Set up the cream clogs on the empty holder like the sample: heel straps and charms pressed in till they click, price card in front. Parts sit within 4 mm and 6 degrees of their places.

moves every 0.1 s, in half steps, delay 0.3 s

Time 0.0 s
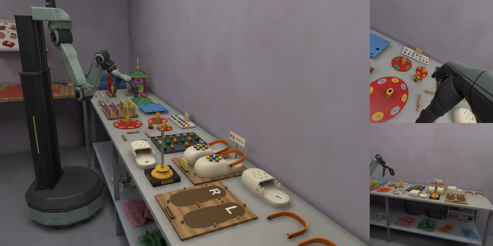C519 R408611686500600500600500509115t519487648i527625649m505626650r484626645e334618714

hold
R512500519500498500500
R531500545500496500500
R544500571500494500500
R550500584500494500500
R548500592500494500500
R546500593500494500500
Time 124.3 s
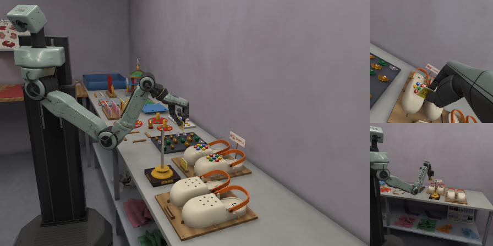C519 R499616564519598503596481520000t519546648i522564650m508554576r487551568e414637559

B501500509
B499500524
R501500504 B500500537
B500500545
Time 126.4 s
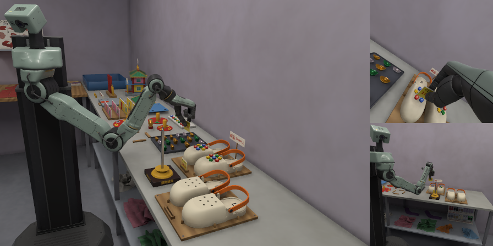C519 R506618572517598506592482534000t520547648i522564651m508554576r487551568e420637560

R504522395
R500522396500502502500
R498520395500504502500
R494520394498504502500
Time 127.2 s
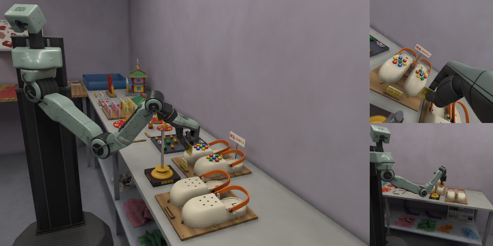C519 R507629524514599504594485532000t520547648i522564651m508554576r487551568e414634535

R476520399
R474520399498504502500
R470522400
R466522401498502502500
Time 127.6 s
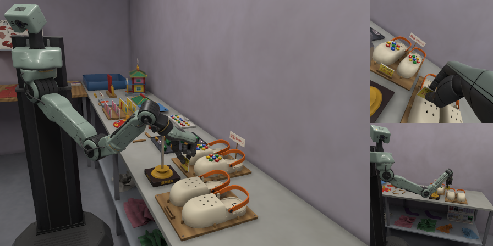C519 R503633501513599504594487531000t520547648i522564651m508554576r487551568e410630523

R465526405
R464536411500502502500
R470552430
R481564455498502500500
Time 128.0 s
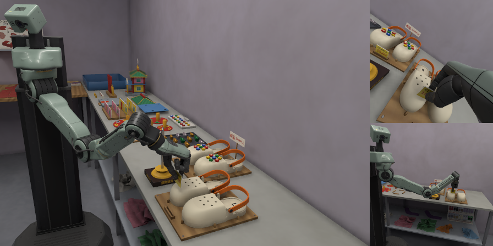C519 R496639479511599503595488529000t520547648i522564651m508554576r487551568e404626513

R490560478
R495542493
R498522500
hold
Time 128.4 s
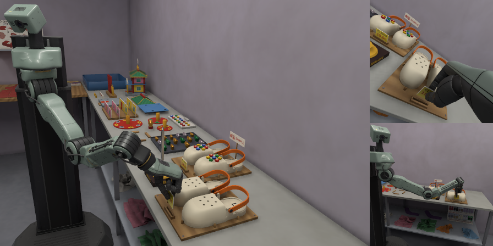C519 R491651468511599502595489528000t520547648i522564651m508554576r487551568e400628509

hold
R502500500500502500500
R502502502503504496500
R502502502503504495500
R502502500501504496500
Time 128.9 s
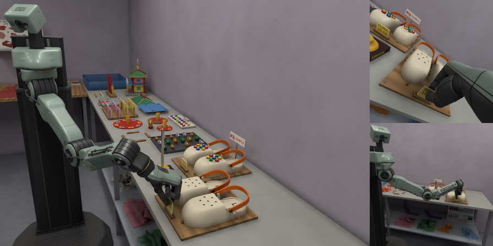C519 R491654467511599502595489528000t520547648i522564651m508554576r487551568e399630510

R502502500501504496500
R502500502503504496500
R500500500503502496500
R500500500
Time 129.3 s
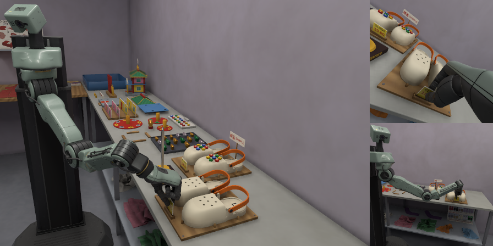C519 R491655468514599503596486525000t520547648i522564651m508554576r487551568e398632510

hold
hold
hold
R498500500500496500500
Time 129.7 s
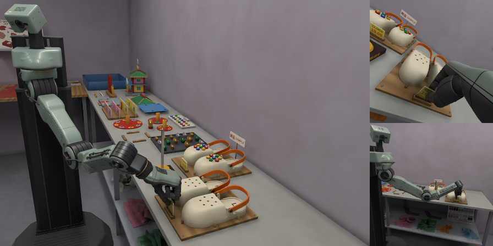C519 R492655468516599504596483523000t520547648i522564651m508554576r487551568e397633511

R496498499500494500500
R495496497500494500500
R496498499500492500500
R498506500
R498514500
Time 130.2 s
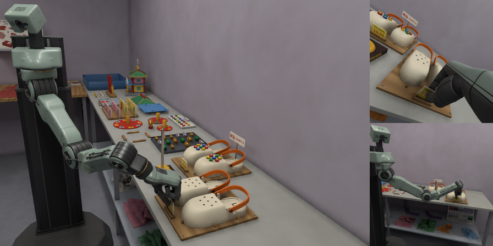C519 R491655468516599505595483526000t520547648i522564651m508554576r487551568e397632510

R498516500
R500514500
R500508500
hold
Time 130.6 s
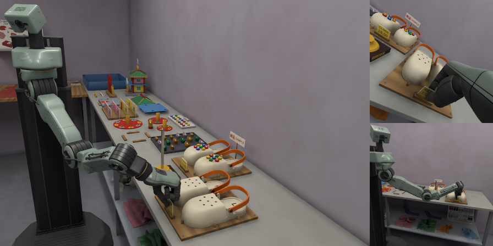C519 R491656468516599505594483529000t520547648i522564651m508554576r487551568e397632509

R500500500
hold
hold
Rt501505499i501496499
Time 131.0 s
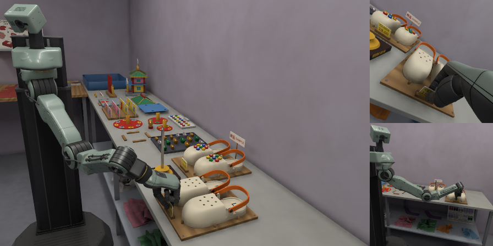C519 R491658468516599505594483529000t520547648i522564651m508554576r487551568e397632510

Rt500499500i500499500
Ri500501500
hold
Rt500499500i500501500
Ri499504500
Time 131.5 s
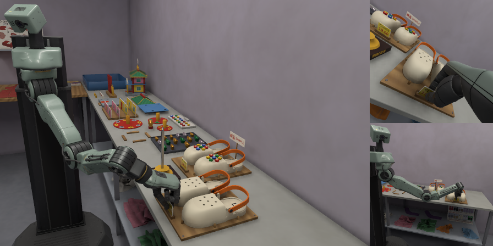C519 R491658468516599505594483529000t519546649i522565651m508554576r487551568e397632510

Rt501496499i499509499m500500501r500500501
Rt501492499i498516498m500499506r500498505
Rt500491500i498515498m500499507r500497508
Rt500495500i499507500m500499504r500498508
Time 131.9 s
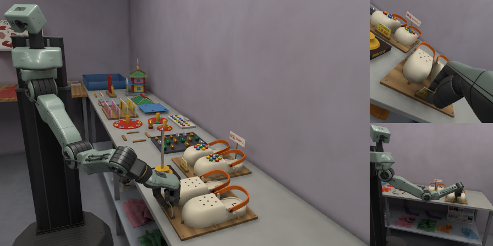C519 R491658468516599505594483529000t519543649i522563651m508554576r487551568e397632510

Rt500500501m500498505r500499506
Rm500498505r500500504
Ri500498500
Rm499500503
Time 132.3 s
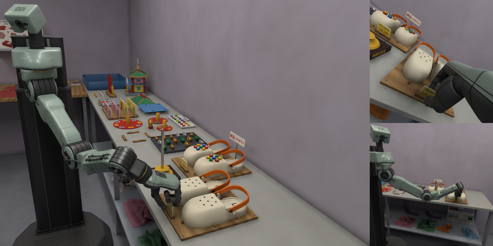C519 R491658468516599505594483529011t520535648i520578650m508552582r487548576e397632510

R500482500m499501502
R500450500
R485430493500508502500m500501501
R461432482501520504500m500501501
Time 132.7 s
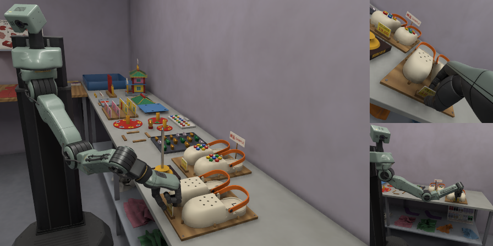C519 R491658468516599505594484529007t520537649i521576650m508550587r487548579e397632509

R445444472502528502500m500501501
R438458466500532502500m500501501
R434466466499534504500
R433468468501536504500
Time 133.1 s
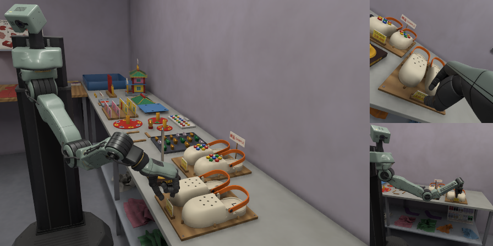C519 R485643465515599503597485519008t520537649i521576650m508552589r487548579e395632507

R432470465501536504500
R434470466501534506500
R434470464501534506500
R434468464501534504500
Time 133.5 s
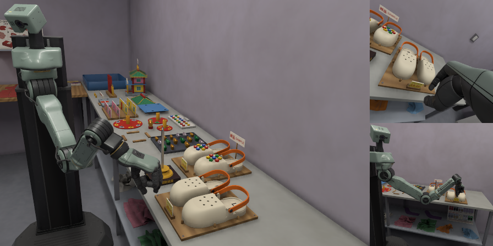C519 R470635457514599500599486492008t520537649i521576650m508552589r487548579e389637506

R434468466501534504500
R438470466501534504500
R445474470501530504500
R456478476501524504500
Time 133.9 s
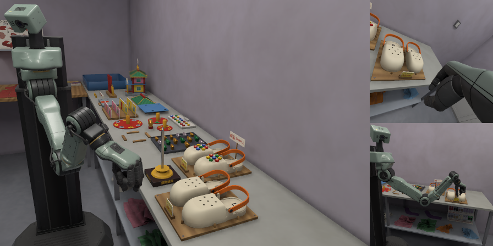C519 R455629449510599497593489466008t520537649i521576650m508552590r487548579e384638503

R471484484500516502500
R489494494500506502500
hold
hold
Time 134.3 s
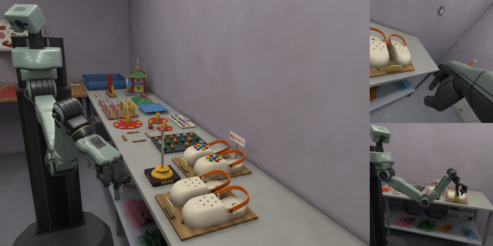C519 R444623443508600496584491447008t520537649i521576650m508552590r487548579e382636501

hold
hold
hold
R500500500t499496501i499506502
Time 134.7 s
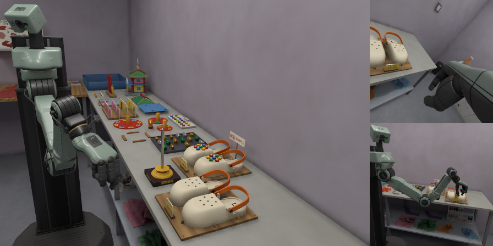C519 R443623442507600496584492446008t520537649i521576650m508552590r487548579e382636501

Rt499482502i498521503
Rt499465501i498537501
Rt500458498i500539497
Rt501468496i501527495
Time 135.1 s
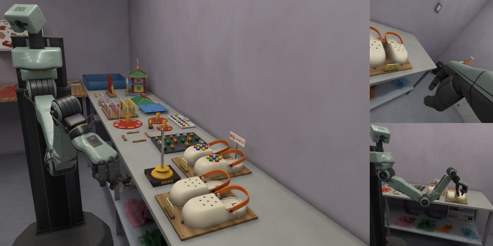C519 R443623442507600496584492446012t519534650i520580651m508552590r487548579e382636501

hold
hold
hold
hold
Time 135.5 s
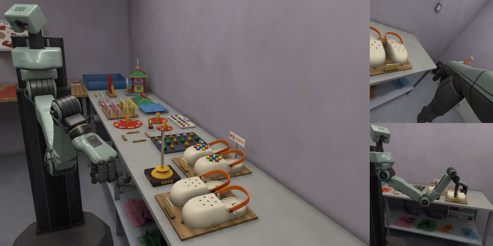C519 R443623442507600496584492446077t519491648i520622649m508552590r487548579e382636501

B497500501
B489500502
B479500504
B469500505
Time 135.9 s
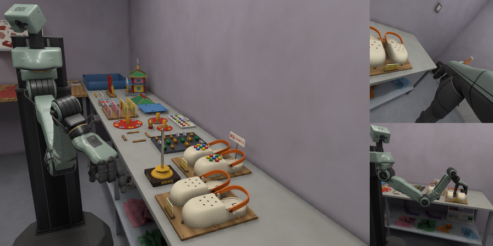C519 R443623443507600496584492446082t520487647i520625648m508552590r487548579e382636501

B461500507
B454500508
B449499510
B445499511
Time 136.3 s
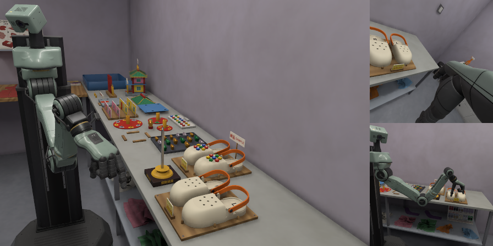C519 R441623454507600496584492447082t520487647i520625648m508552590r487548579e378636514

B443499509
B442500508
B443500509
B446499510
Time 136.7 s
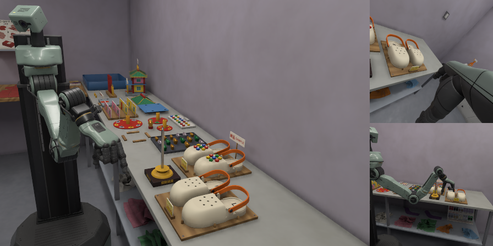C519 R436623479507600496586492450082t520487647i520625648m508552590r487548579e371636538

B452499510
B458500506
B465500504
B474500505
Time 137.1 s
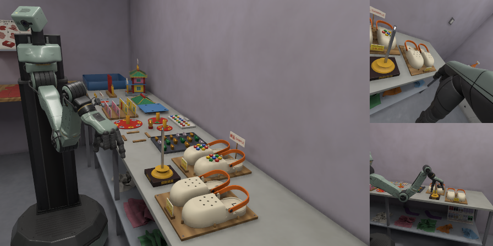C519 R429623506507600496588492452082t520487647i520625648m508552590r487548579e364636561

B484500504
B493500502
B499500503
B501500509
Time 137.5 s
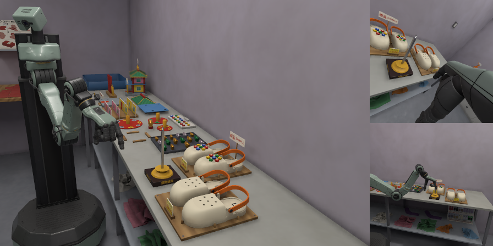C519 R424622520507600496588492454082t520487647i520625648m508552590r487548579e359636573

B500500516
B500500523
R501498504 B500500529
B500500535
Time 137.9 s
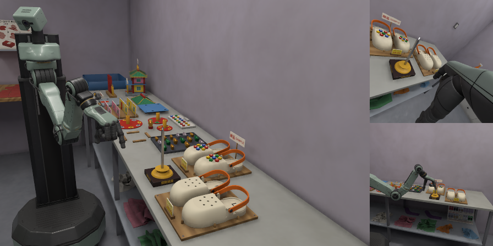C519 R427623523507600497589492455082t520487647i520625648m508552590r487548579e361636575

B500500540
B500500545
B500500550
R502500500 B500500555
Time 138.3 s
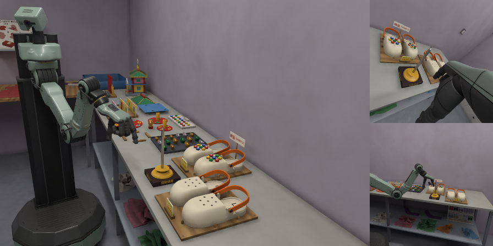C519 R439623536507600497593492464082t520487647i520625648m508552590r487548579e370636582

B500500558
R500500502 B500500561
B500500564
B500500566
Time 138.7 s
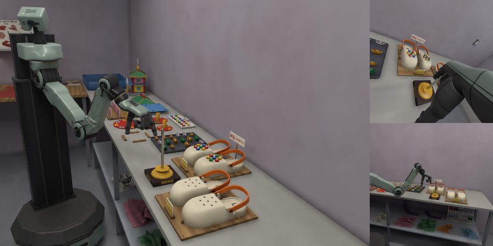C519 R458623561508600499598492480082t520487647i520625648m508552590r487548579e381636596

B500500566
B500500566
B500500566
B500500565
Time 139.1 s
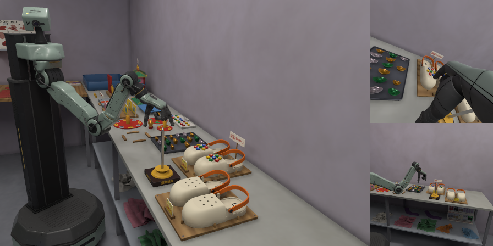C519 R474623596508600500600492500082t520487647i520625648m508552590r487548579e392636614

B500500564
B500500562
B500500558
B500500554
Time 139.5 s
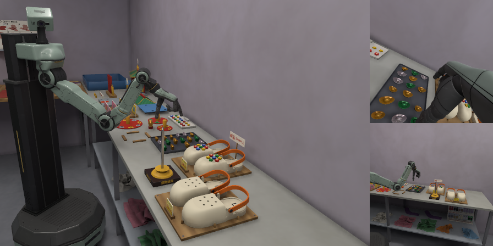C519 R483623633508600502598492520082t520487647i520625648m508552590r487548579e399636635

B500500550
B500500545
B500500540
R500500498 B500500535
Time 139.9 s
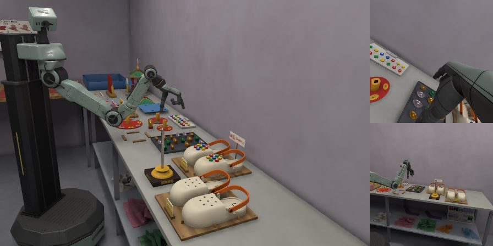C519 R484623667507600503593492537082t520487647i520625648m508552590r487548579e402636653

B500500529
B500500523
B500500516
R501500496 B500500509
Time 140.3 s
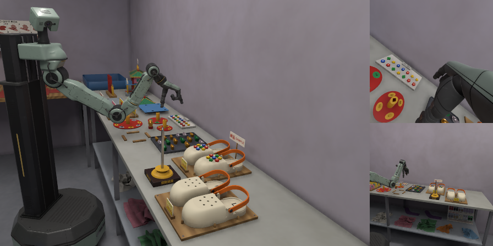C519 R482623689507600504587492548082t520487647i520625648m508552590r487548579e402636665

hold
hold
hold
hold
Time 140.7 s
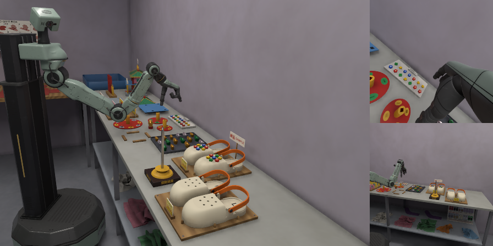C519 R480623697507600504585492551082t520487647i520625648m508552590r487548579e402636668

R502486511500504500500t500507502i500492502
R503474523500510500500t500510502i500489502
R503484535500514502500t500512501i500487501
R503502542498516502500t500512500i500489500
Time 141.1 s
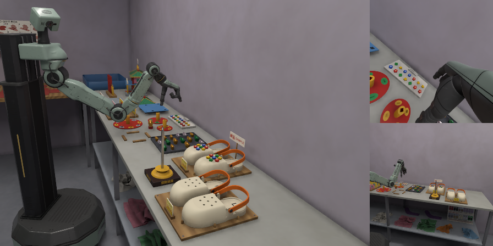C519 R481623697507600504586492551082t520487647i520624648m508552590r487548579e402635669

R505514544498518502500t500509500i500490500
R505518544500520500500t500509499i500490496
R505522544500518500500t500508498i500489491
R505524544498518502500t500510492i501490486
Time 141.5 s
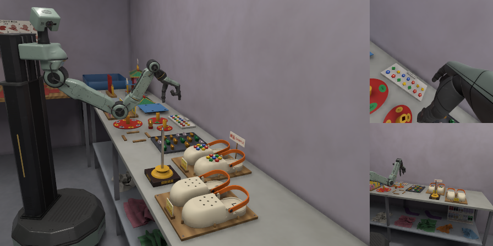C519 R481620705506600503591494541059t520503649i520608650m508552590r487548579e402634677

R505524544498518502500t501511485i502491485
R505524546500518500500t502510483i502491490
R505524546500518500500t502508487i502491495
R505522544500518500500t501508494i501490499
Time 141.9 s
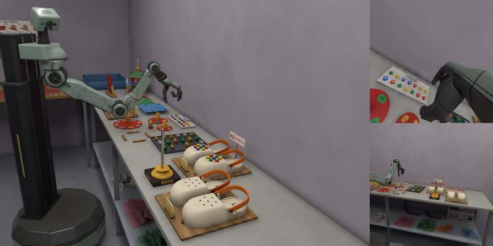C519 R483626715505600501596495527039t520515644i521593638m508552590r487548579e398635685

R505522544500518500500t500509498i501495500
R505524542500518500500t500508500i500497500
R505524542500518502500t500504501
R505524544500518502500t500496500i500496499m500500499r500500499
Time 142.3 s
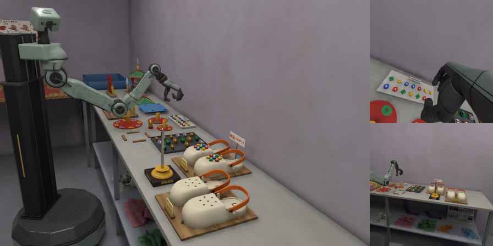C519 R484631725504600501599496513021t522526629i523581631m508552590r487548579e395635692

R505524544500518500500t500497500i500499500m500501500r500500501
R505526544500518500500t500501499m500500501
R505524544500518500500t500501499i500499500m500500501r500500501
R505522542500518500500t500503499i500497499m500500498r500500498
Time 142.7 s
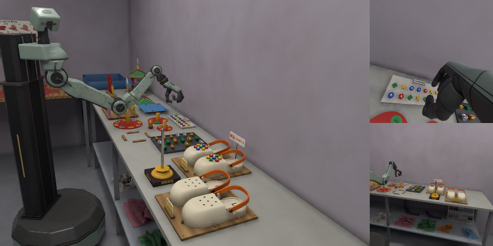C519 R485636735502600500600498499016t522530629i523578630m508552589r487548579e393633699

R505524544500518500500t500502500i500501500m500500499r500500499
R505526542500518502500i500500499
R503528542500518502500i500502501m500500501r500500501
R504532540500516500500t500501500
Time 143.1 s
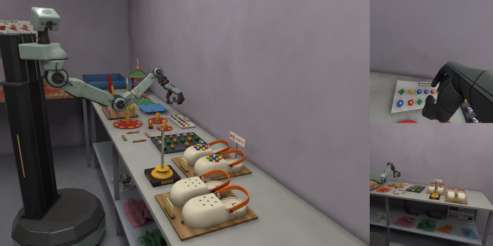C519 R486642744502600500599498485014t522532628i523577630m508553589r487548579e392629706

R503538535502514500500
R504542528502512500500
R503546523500508500500
R501548515500506500500
